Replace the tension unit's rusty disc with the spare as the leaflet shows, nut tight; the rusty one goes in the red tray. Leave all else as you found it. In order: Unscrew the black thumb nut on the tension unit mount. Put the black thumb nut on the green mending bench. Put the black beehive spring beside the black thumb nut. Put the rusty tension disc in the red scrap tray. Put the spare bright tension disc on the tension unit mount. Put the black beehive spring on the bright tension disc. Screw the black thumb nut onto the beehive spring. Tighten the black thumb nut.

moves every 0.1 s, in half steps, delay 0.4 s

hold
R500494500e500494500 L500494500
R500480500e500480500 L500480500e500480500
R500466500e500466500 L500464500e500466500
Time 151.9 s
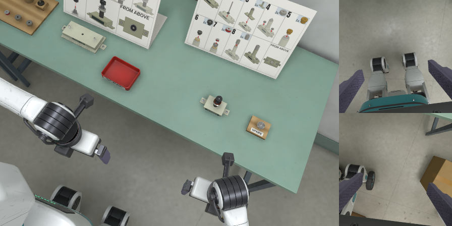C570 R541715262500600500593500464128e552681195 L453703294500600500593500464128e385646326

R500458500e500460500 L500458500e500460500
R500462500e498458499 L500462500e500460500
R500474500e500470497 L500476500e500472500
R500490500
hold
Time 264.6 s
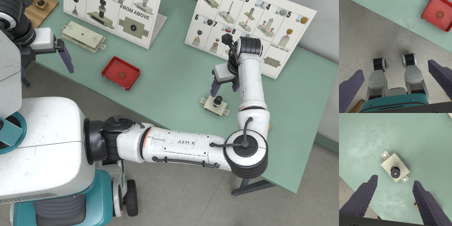C570 R563724354500600501596500527070e550644281 L422693352500600500599500513128e347636348

hold
hold
hold
hold
hold
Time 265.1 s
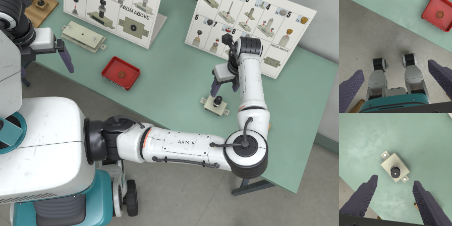C570 R563724354500600501596500527070e550644281 L422693352500600500599500513128e347636348

done
